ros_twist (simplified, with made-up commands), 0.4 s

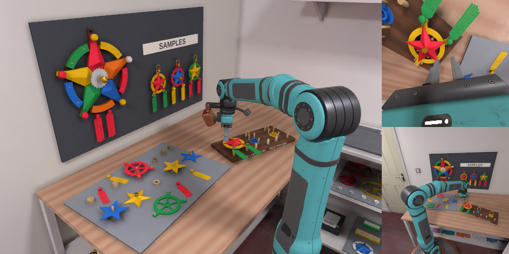R 394 -392 98, 0 -1 -100, -23 97 -1, 26. Camera 85 719 708, 36 -82 -44, -92 -39 -1

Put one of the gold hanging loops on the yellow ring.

twist: {linear: {x: 0.099, y: 0.059, z: 0.000}, angular: {x: 0.02, y: 0.00, z: 0.68}}
gripper: {position: 0.026}
